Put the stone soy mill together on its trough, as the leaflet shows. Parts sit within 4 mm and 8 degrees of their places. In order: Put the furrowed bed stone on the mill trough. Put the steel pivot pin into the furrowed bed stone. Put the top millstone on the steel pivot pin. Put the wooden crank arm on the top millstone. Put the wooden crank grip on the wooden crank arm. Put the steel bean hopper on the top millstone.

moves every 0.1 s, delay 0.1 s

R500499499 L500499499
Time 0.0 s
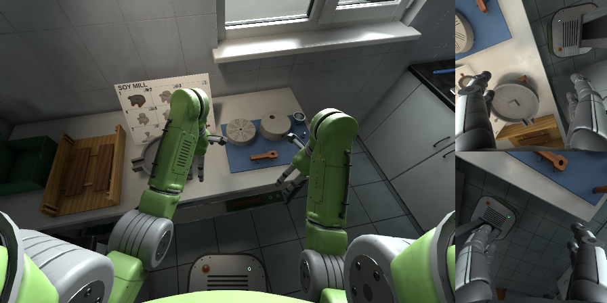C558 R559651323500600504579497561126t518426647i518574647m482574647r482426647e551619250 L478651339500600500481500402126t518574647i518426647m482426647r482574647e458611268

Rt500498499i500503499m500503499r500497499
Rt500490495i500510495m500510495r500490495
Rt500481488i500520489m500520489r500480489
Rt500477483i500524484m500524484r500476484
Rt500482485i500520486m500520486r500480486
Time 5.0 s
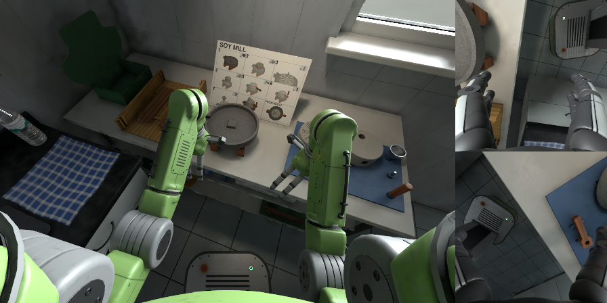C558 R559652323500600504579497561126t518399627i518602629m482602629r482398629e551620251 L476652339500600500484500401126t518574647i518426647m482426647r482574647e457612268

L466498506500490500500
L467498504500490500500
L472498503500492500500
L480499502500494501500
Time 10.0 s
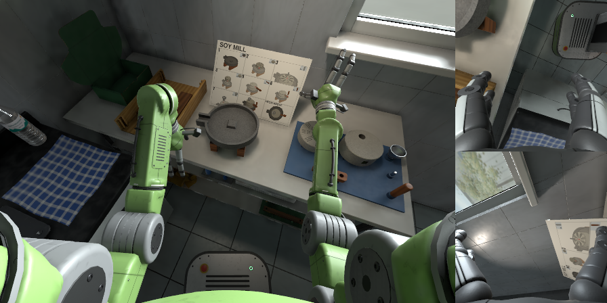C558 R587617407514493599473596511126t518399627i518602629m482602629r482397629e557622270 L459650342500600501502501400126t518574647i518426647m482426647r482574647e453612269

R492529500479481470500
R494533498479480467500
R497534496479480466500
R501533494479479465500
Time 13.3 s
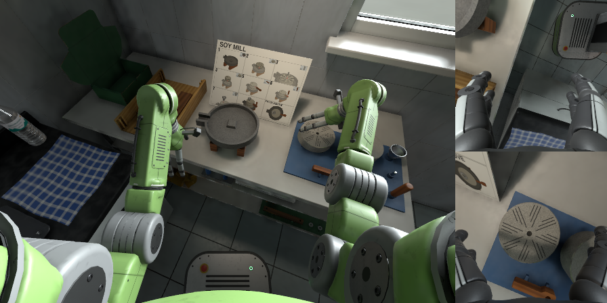C558 R599663384498594533600500506126t518401629i518599631m482599631r482401631e570607292 L458650342500600501502501400126t518574647i518426647m482426647r482574647e453612268

R497530503t500504503i500497501m500497501r500503501
R498521502t500503503i500496501m500496501r500504501
R499513501t500501502i500500499m500500499r500500499
R500506500t500501500i500492504m500492504r500508504
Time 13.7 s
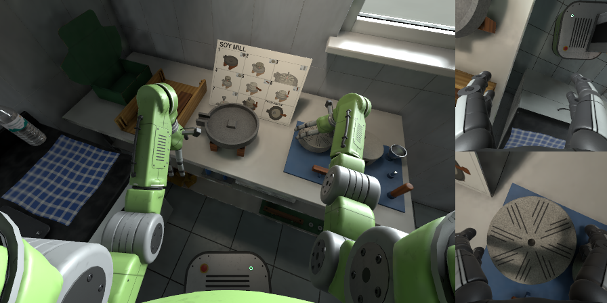C558 R598675385498595533600500506126t518409634i518590636m482590636r482410636e570611293 L458650342500600501502501400126t518574647i518426647m482426647r482574647e453612268

Rt500513506i500474511m500474511r500526511
Rt500501501i500500501m500500501r500500501
R499499499t500508504i500491504m500491504r500509504
Rt500514506i500478506m500476507r500525507
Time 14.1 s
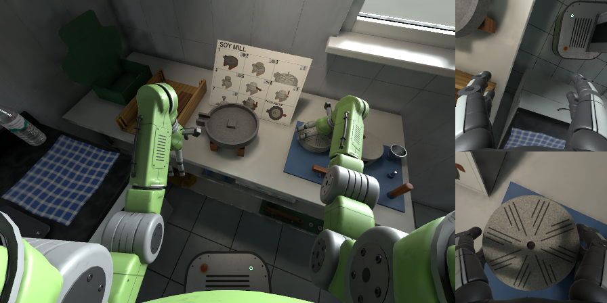C558 R599678385498594533600500506126t518416638i518578642m482581640r482418640e570611293 L458650342500600501502501400126t518574647i518426647m482426647r482574647e453612268

Rt500529510i500454508m500453509r500547509
Rt500527507i500454505m500451507r500549507
Rt500525506i500454505r500550507
Ri500455505
hold
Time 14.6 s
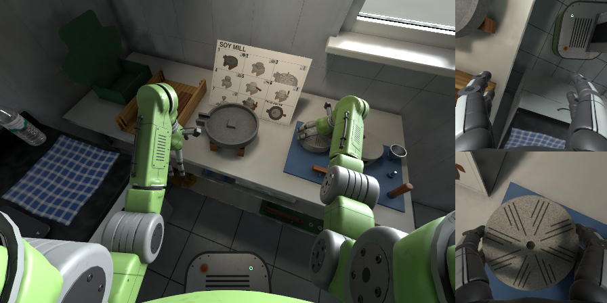C558 R598678385498594533600500506126t519423642i518575643m482577641r482420641e570611293 L458650342500600501502501400126t518574647i518426647m482426647r482574647e453612268

hold
Rr500550507
hold
R498497499
R498492499
R497484499
R496475500t499521505i500461506m500459507r500544508
R491461501t499523505i500457505m500455507r500549507
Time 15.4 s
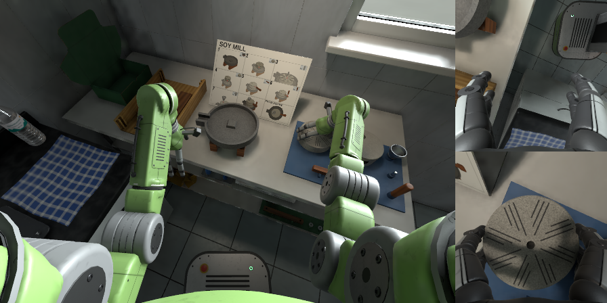C558 R598677384498595532600500506126t519423642i518574643m482577641r482421641e569611292 L458650342500600500502500400126t518574647i518426647m482426647r482574647e452612268

R484451502502499499500t500526506i500456505m500454507r500548507
R471445501501498499500
R461449502500497500500
R453458504500497500500
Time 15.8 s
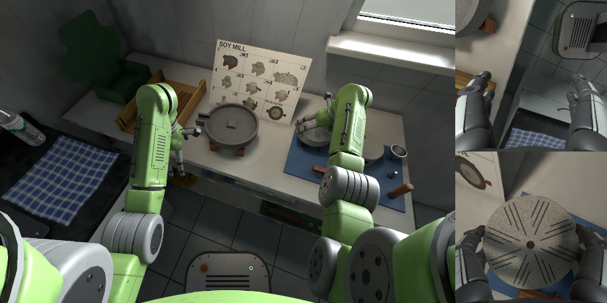C558 R591664385498594533600499507126t519423642i518574643m482577641r482420641e566607290 L458650341500600501502501400126t518574647i518426647m482426647r482574647e452612267

R449469505500497500500
R447475505501497500500
R446478504501497500500
R445482503500497501500
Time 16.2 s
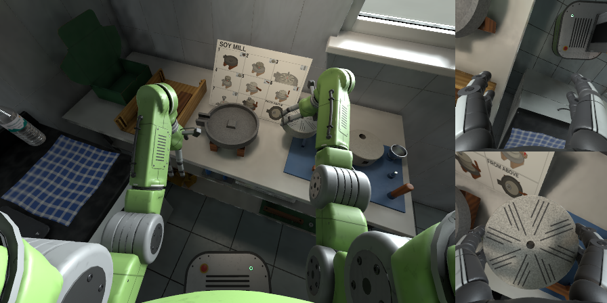C558 R572653386497594533599499511126t519423642i518574643m482577641r482420641e559603290 L458650341500600500502500400126t518574647i518426647m482426647r482574647e453612267

R444484503500497501500e481497507
R445488503500497500500e481499508
R444490504501497500500e480496508
R445491503500497500500
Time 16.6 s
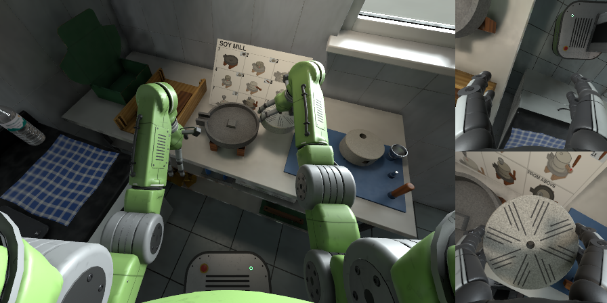C558 R549649389496594533599499515126t519422642i518574643m482577641r482420641e551602291 L458649341500600501502501400126t518574647i518426647m482426647r482574647e453611267

R445493502500497501500
R445493502500497501500
R446494502500497500500
R450495501
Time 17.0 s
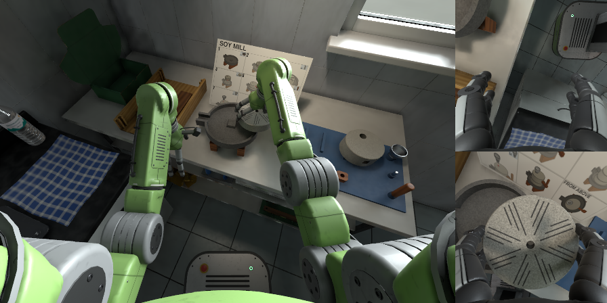C558 R527649391495594532598499519126t519422642i518574643m482577641r482420641e542600294 L459649341500600501502501400126t518574647i518426647m482426647r482574647e453611267

R455497501501498501500
R466501500
R476505500
R489507498
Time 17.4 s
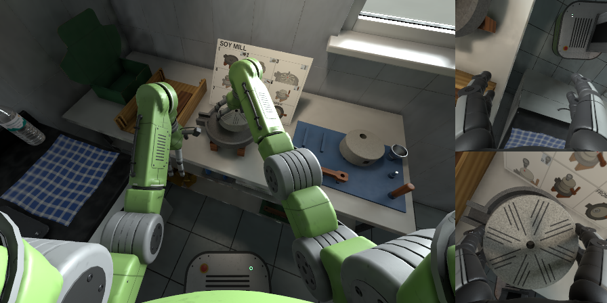C558 R508651392494594533598499521126t519422642i518574643m482577642r482420641e535598297 L459649341500600501502501400126t518574647i518426647m482426647r482574647e454611267

R497504498500500500500
R502500497
hold
hold
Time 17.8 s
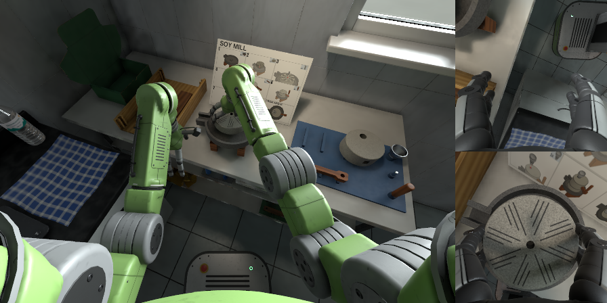C558 R505656392494594532598499521126t519422642i518574643m482577642r482420641e533599298 L459649341500600501502501400126t518574647i518426647m482426647r482574647e453611267

hold
hold
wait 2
R501492497
L500499498500500500500
